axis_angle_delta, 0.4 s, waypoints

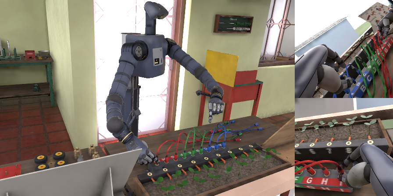R 505 -620 60, 47 56 -69, 77 -64 0, 1, tips 13 35 125, 17 57 127, 6 45 63, -10 43 56, -22 42 51. L 598 -255 143, 18 -60 -78, -21 75 -62, 15, tips 15 -26 124, 15 -68 125, 7 -44 74, -10 -40 66, -22 -39 60. Base. Camera 919 -1349 611, -51 80 -32, 83 55 4

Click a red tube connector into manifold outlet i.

right position: 0.0 0.0 -0.6; rotation: -0.67 -0.74 -0.01 1.2; gripper: 0.0; thumb: 0.5 3.6 -1.7; index: 0.7 -3.6 -1.9; middle: 0.0 0.0 0.1; ring: 0.0 0.0 0.1; little: 0.0 0.0 0.0
left position: 0.0 0.0 0.0; rotation: 0.31 -0.94 -0.14 0.4; gripper: 1.5; thumb: 0.0 0.0 0.0; index: 0.0 0.0 0.0; middle: 0.0 0.0 0.0; ring: 0.0 0.1 0.0; little: 0.0 0.0 0.0
base: 0.0 0.0 0.0
